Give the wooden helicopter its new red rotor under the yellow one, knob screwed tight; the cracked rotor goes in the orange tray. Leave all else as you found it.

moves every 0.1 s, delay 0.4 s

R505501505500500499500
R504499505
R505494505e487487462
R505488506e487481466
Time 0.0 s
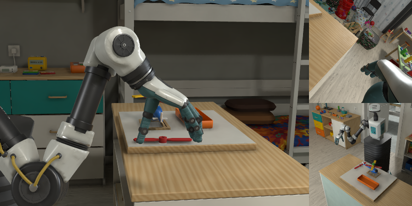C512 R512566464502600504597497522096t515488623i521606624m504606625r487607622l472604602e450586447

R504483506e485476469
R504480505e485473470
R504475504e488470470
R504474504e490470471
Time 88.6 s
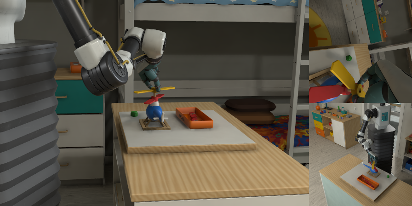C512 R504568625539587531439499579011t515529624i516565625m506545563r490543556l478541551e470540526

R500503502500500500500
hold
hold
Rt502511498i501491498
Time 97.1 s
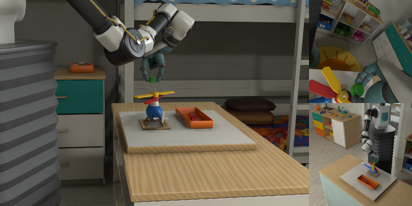C512 R503558628501600501407501537023t515528624i524566625m507566625r490542557l478542551e481526563

Rt500506499
Rt500507499r500500501
R501504503t501509498i499495499m500496498
R501506504r499500500
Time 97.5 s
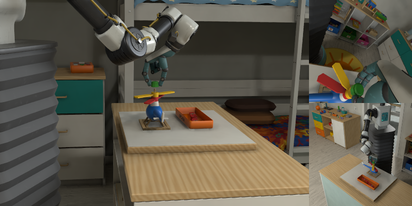C512 R504562625500600500405500531023t515528624i524566626m506565626r490543556l478542551e481525563

R500508505t501508498i499496499m500497499r500500499
R500509504t500507498
R501508503
Rr500500501
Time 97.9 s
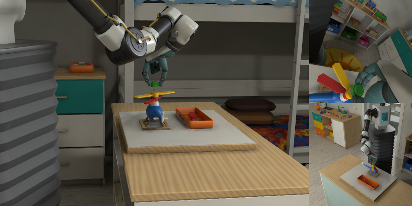C512 R504562625500600500405500531023t515527624i524566625m506565625r490543557l478542551e481526563

Rt501509498i500495499m500496499
Rt501511497m500496498r499500500
R501503503m500495498r500500499
R501503503500506500500t501510498
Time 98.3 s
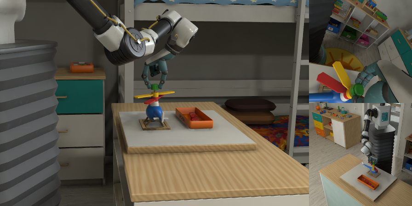C512 R504564626500600500405500531023t515528624i524566626m506565625r490543556l478542551e481526564

R501502502500518500500m500496499
R501503502500531500500
R500503501500543500500
R500503502500549500500t501508498
R500503502500551500500t501507499i499496499m500496499
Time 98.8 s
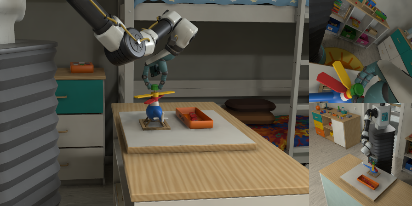C512 R504565626500600500406500534023t516528624i524566626m506565625r490543556l478542551e481526563

R499503503501552500500t502506499m500497499
R498503503501552499500
R499503503500552499500t502505499i499497499r500500501l501499501
R499503503500552499500i499498499m500498499r500499502l501499502
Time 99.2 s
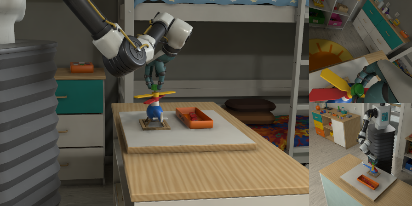C512 R505565625500600499440501580023t515528624i524566626m506566625r490543556l478542551e481532546

R500503503500552499500t502505499
R500503502499553499500t502506498r500499502l500500502
R500503503499553500500t503509498i499496499m500497499r499500500l500500501
R500503503499553499500t503511497i499495499m500496499r500501499l500500499
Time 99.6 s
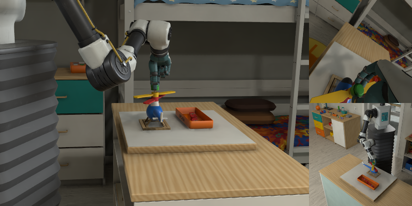C512 R504565625500600500512500599023t515527624i524565625m506566625r490543556l478542551e469541538

R500503503499553499500t503515496i499493498m499493498r500501498
R499503502499553499500t503516496i499493498r500501498l500501498
R500503503499552500500
R500503503499553500500t503515496
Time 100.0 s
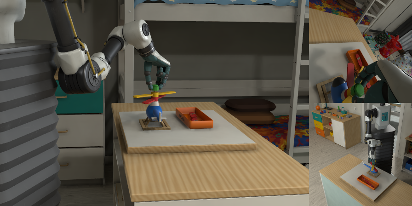C512 R504565626499600500577501563023t515527624i524566625m506566625r490542559l478541553e448546549

R500502503499549500500t503514496m500494498
R500502503499541500500t503513497i499494499m501495498
R500502503499529500500t503512497
R500502503499514500500
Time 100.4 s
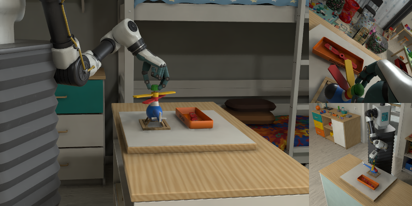C512 R504565626500600501600501493022t515528624i524565625m505565625r490543557l478542551e441542565

Rt502511497i499494498
Rt502510498i499495499m500495499
Rt503509498
Rt501505499i500497499m500497499
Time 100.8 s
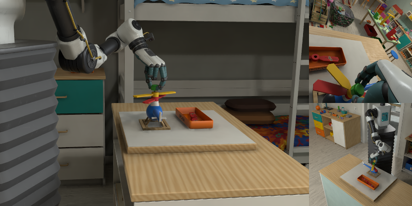C512 R504565626500600501578500438022t515528624i524566625m506565625r490543556l478542551e444535577

R499503503500499501500t500501500i500499500m500499500
R499503503500493501500t500498500i500502500m500502500
R499503502500481500500t500496500i500504500m500504500
R499503502500468500500t500494500i500507500m500506500r500499502l500499501
R499502501500458500500m500506499l501498503
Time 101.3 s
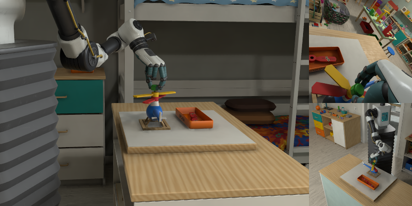C512 R504565626500600500577500436023t515528624i524566625m506566625r490543556l478542551e445534578

R500501501500451500500i500503500m500504500r500498506l501498506
R500501501500449499500m500501500r500500504
R500502501500449499500r500499503
R500502501500448500500r500500502l500500502
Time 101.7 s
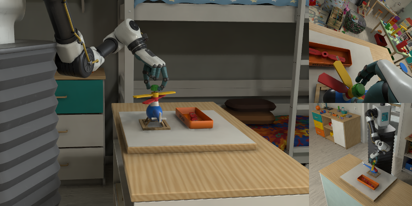C512 R504565626499600500594501466034t515523624i524571626m506571626r490542557l478541552e442538573

R500502502500447500500r500500502
R500502502500447500500r500500502l500500502
R500502502500448500500r500500502
R500502502500448500500
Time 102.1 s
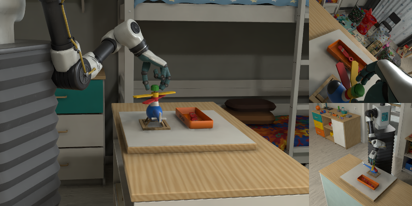C512 R504565626500600500592500539037t515521624i524573626m506573625r490541562l479540557e442545557

R500502502500448501500r500499501
R501502502499449501500r500499501
R502502502499449501500
R502502502499449501500
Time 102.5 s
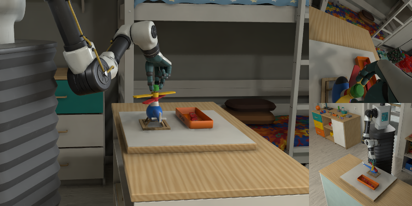C512 R504565626501600500547500588037t515521624i524573626m506573625r490541565l478539559e458545542

R503502502500448501500
R503502502500448501500
R503502502500452501500
R502501503500460500500
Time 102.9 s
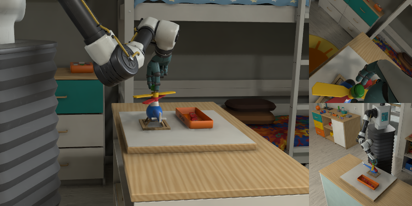C512 R504565625501600500463501593037t515521624i524573626m506573625r490540566l478539559e476537539

R501501503500472500500
R501502503499487500500
hold
hold
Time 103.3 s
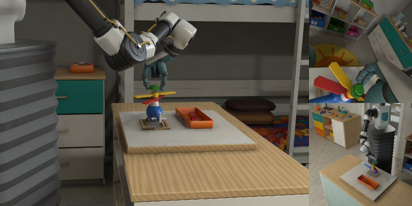C512 R504565626500600501411500545037t515521624i524573626m506573625r490540566l478539559e481529556

R501502502
Rt500505500i500494500m500495500
hold
R501502502t500505500i500494500m500495500
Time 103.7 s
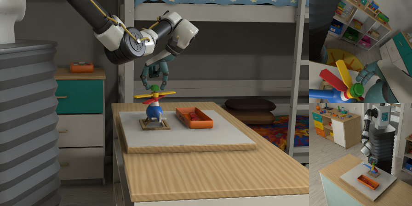C512 R504565626500600500404500528037t515521624i524573626m506573625r490540566l478539559e480525565

Rt500504500i500496500m500495500
Rt501506499i499496499m500497499
Rt502514496i499492497m500494497r500500497l501500498
R501502503500506500500t502516495i499492497m500494497
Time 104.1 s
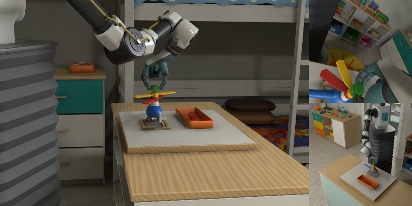C512 R504565626500600500404500528029t515525624i524568626m506569625r490540566l478539559e480526565

R501502502500518500500i499491498m500493498r500500497l501500497
R501501502500532500500r500500497
R500502501500543500500t501515496i498490498m499492498r500500497l501500498
R500502501500550500500t502516495i498489497m499491497r500500497l500500498
R499502502500552500500t502517495r500500497l500500498
